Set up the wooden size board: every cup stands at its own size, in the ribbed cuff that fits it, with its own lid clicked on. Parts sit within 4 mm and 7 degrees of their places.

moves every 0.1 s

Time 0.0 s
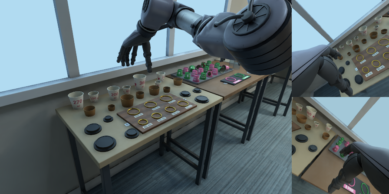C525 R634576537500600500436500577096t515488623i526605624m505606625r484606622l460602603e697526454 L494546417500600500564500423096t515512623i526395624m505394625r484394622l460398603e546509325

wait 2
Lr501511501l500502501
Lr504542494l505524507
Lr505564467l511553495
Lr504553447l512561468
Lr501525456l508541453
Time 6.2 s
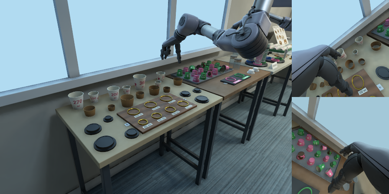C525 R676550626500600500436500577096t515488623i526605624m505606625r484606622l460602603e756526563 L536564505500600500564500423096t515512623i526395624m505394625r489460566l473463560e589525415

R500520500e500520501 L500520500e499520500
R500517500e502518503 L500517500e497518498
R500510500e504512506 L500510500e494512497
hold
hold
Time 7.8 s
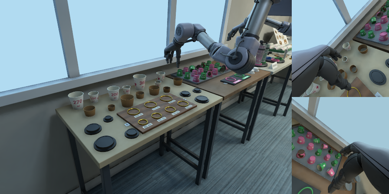C525 R676556626500600500436500577096t515488623i526605624m505606625r484606622l460602603e757533565 L542574522500600500536500407082t515500626i525403626m505402625r489460565l473462559e597549438

L513517535500519500500t500505499i500498499m500499500r500500501l500500501
L512519534500519500500t500501500i500499500m500502500
L511520533501519500500t500493500i500503500m500505499r500500499l500500499
L511520532500519500500t500485501i500507501m500508500r500500497l500500497
L512520532500519500500t500504499i500499500m500498500r500500501l500501500
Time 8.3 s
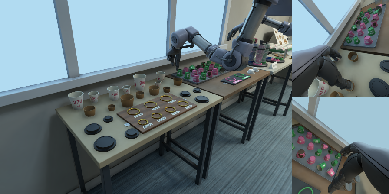C525 R676556626500600500436500577096t515488623i526605624m505606625r484606622l460602603e757533565 L548584540500600500501500400075t515496626i525406626m505407625r489460565l473462558e603554462

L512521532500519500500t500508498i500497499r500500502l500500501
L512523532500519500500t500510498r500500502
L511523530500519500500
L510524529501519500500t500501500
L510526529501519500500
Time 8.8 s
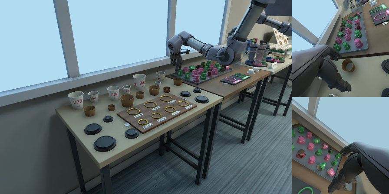C525 R676556626500600500436500577096t515488623i526605624m505606625r484606622l460602603e757533565 L555596557500600500467500406086t515504624i525403625m505403625r489460566l473462559e603552482

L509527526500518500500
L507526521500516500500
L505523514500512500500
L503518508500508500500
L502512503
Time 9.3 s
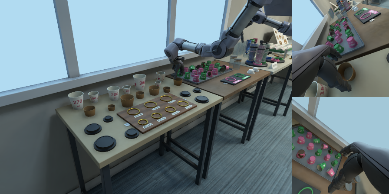C525 R676556626500600500436500577096t515488623i526605624m505606625r484606622l460602603e757533565 L558609567501600500443500418086t515504624i525403625m505402625r489460566l473462559e599546495

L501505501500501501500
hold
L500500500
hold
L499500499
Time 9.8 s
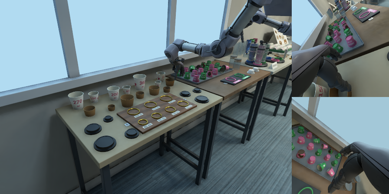C525 R676556626500600500436500577096t515488623i526605624m505606625r484606622l460602603e757533565 L559611567500600500442500418086t515504624i525403625m505402625r489460566l473462559e599546496

hold
hold
hold
L494494499500497500500
L486488498500494500500
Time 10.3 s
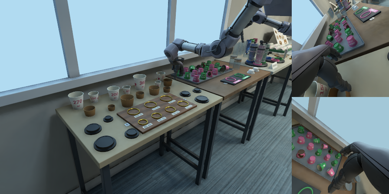C525 R676556626500600500436500577096t515488623i526605624m505606625r484606622l460602603e757533565 L557609567500600500445500417086t515504624i525403625m505402625r489460566l473462559e598546495

L474487496500490500500
L465491494500487500500
L463500494501487500500
L467508494501488500500
L479512496500492500500
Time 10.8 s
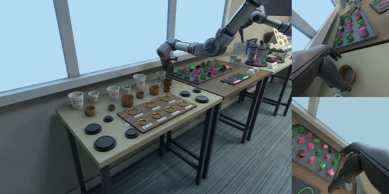C525 R676556626500600500436500577096t515488623i526605624m505606625r484606622l460602603e757533565 L540608564500600500464500407086t515504624i525403625m505402625r489460566l473462559e589544492

L491512499500496500500
L498507500
hold
hold
hold
L501501500
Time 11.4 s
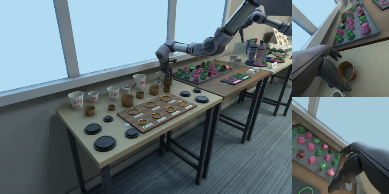C525 R676556626500600500436500577096t515488623i526605624m505606625r484606622l460602603e757533565 L539611564500600500466500406086t515504624i525403625m505402625r489460566l473462559e587543493

hold
L500500500
hold
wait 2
L500510500t500496500i500504500m500503500
L501519501t500493500i499508500m500507500
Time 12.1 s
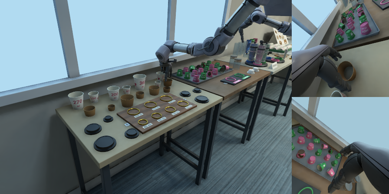C525 R676556626500600500436500577096t515488623i526605624m505606625r484606622l460602603e757533565 L539612564500600500465500406085t515503624i525403625m505403625r489460566l473462559e587543493

L501516500t500490500i499510500m500510500
L500507500t500489500i499511500m500511500
Lt500489500i499511500m500511500
Lt500489500i499511500m500511500
Lt500501500i500501500m500500499
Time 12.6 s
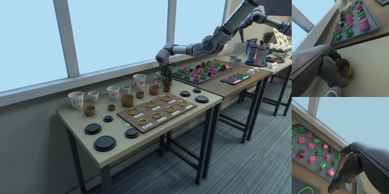C525 R676556626500600500436500577096t515488623i526605624m505606625r484606622l460602603e757533565 L539617564500600500465500406058t515491624i524417625m505418625r489460566l473462559e586542495

Lt500499500m500498500r500500499l500500499
Lm500497500r500500498
Lt501497500i500501500m500500501l500500498
Lm500501500r500500498
hold
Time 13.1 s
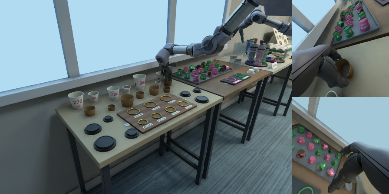C525 R676556626500600500436500577096t515488623i526605624m505606625r484606622l460602603e757533565 L539617564500600500465500406059t515491624i524417625m505416626r489460564l473462558e586542495

Lt500498500i500502500
Lm500501500
L500499500
L500491500
L500481499500499500500
